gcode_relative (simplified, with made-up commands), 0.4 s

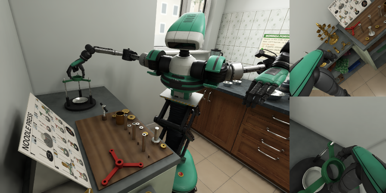R 427 -646 230, 1 -1 -100, 82 -58 2, 67, tips 14 6 125, 24 88 125, 6 88 125, -10 43 56, -22 42 51. L 322 411 321, 1 0 -100, -87 50 -1, 96, tips 15 12 123, 21 -106 124, 4 -106 125, -13 -107 122, -28 -104 102. Base. Camera 1003 339 539, -77 -51 -39, -57 82 5

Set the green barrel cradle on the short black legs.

T1 G91 G1 X0.4 Y0.3 Z-66.5 A0.0 B0.0 C0.0 S51.7
